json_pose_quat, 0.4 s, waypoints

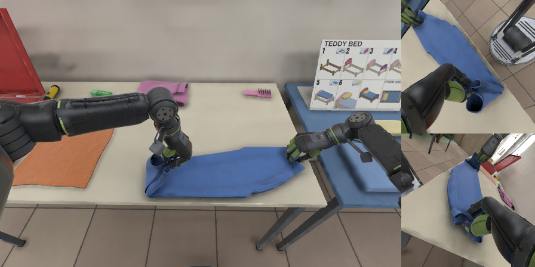R 500 -341 20, 1 20 -98, 1 98 20, 2, tips 18 41 123, 22 60 125, 4 57 125, -13 53 122, -27 54 109. L 434 100 100, 1 51 -86, 2 86 51, 0, tips 14 -39 124, 21 -53 126, 3 -53 125, -12 -47 122, -28 -49 109. Base. Head 0 48. Camera 101 0 610, 67 0 -74, 0 -100 0
{"right": {"position": [0.500, -0.341, 0.020], "rotation": [0.005, 0.007, 0.995, 0.100], "gripper": 0.002, "thumb": [0.018, 0.041, 0.123], "index": [0.022, 0.060, 0.125], "middle": [0.004, 0.057, 0.125], "ring": [-0.013, 0.053, 0.122], "little": [-0.027, 0.054, 0.109]}, "left": {"position": [0.434, 0.100, 0.100], "rotation": [0.002, 0.012, 0.965, 0.263], "gripper": 0.000, "thumb": [0.014, -0.039, 0.124], "index": [0.021, -0.053, 0.126], "middle": [0.003, -0.053, 0.125], "ring": [-0.012, -0.047, 0.122], "little": [-0.028, -0.049, 0.109]}, "base": [0.000, 0.000, 0.000], "head": [0.001, 0.837]}

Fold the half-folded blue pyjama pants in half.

{"right": {"position": [0.499, -0.343, 0.015], "rotation": [0.003, 0.009, 0.995, 0.096], "gripper": 0.000, "thumb": [0.022, 0.078, 0.101], "index": [0.020, 0.036, 0.115], "middle": [0.005, 0.045, 0.119], "ring": [-0.013, 0.052, 0.122]}, "left": {"position": [0.434, 0.064, 0.086], "rotation": [0.003, 0.012, 0.947, 0.321], "thumb": [0.022, -0.081, 0.099], "index": [0.019, -0.027, 0.113], "middle": [0.005, -0.042, 0.119], "ring": [-0.012, -0.047, 0.121], "little": [-0.028, -0.050, 0.109]}}
